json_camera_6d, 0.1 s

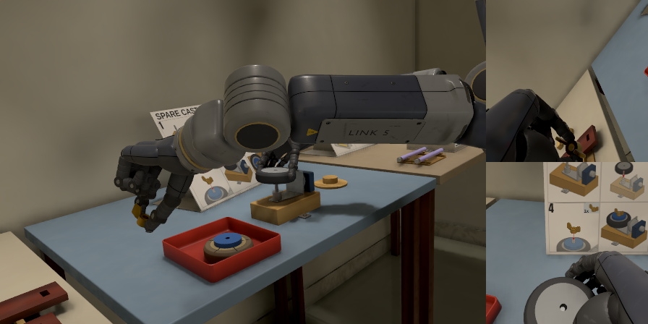R 77 21 937, -39 90 -19, -61 -10 79, 90, tips 16 -8 124, 21 97 125, 4 98 125, -13 94 122, -28 93 108. L -132 71 536, -42 87 28, 61 49 -62, 6, tips 15 -30 124, 16 -59 126, 7 -43 68, -10 -41 60, -22 -41 55. Base. Camera 1130, -9 -98 -20
{"right": {"position": [0.077, 0.021, 0.937], "rotation": [-0.688, -0.425, -0.588, -0.610, -0.101, 0.786], "gripper": 0.090, "thumb": [0.016, -0.008, 0.124], "index": [0.021, 0.097, 0.125], "middle": [0.004, 0.098, 0.125], "ring": [-0.013, 0.094, 0.122], "little": [-0.028, 0.093, 0.108]}, "left": {"position": [-0.132, 0.071, 0.536], "rotation": [0.672, 0.086, 0.736, 0.613, 0.494, -0.617], "gripper": 0.006, "thumb": [0.015, -0.030, 0.124], "index": [0.016, -0.059, 0.126], "middle": [0.007, -0.043, 0.068], "ring": [-0.010, -0.041, 0.060], "little": [-0.022, -0.041, 0.055]}, "base": [0.000, 0.000, 0.000]}

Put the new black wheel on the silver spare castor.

{"right": {"position": [0.078, 0.023, 0.937], "rotation": [-0.709, -0.383, -0.592, -0.608, -0.091, 0.788], "gripper": 0.076, "thumb": [0.015, 0.014, 0.127], "index": [0.021, 0.084, 0.126], "middle": [0.004, 0.089, 0.125], "ring": [-0.013, 0.092, 0.122], "little": [-0.028, 0.093, 0.108]}, "left": {"position": [-0.133, 0.071, 0.536], "rotation": [0.672, 0.085, 0.736, 0.613, 0.494, -0.617], "gripper": 0.000, "thumb": [0.015, -0.034, 0.123], "index": [0.016, -0.055, 0.125], "middle": [0.006, -0.044, 0.068], "ring": [-0.010, -0.041, 0.060], "little": [-0.021, -0.041, 0.055]}, "base": [0.000, 0.000, 0.000]}
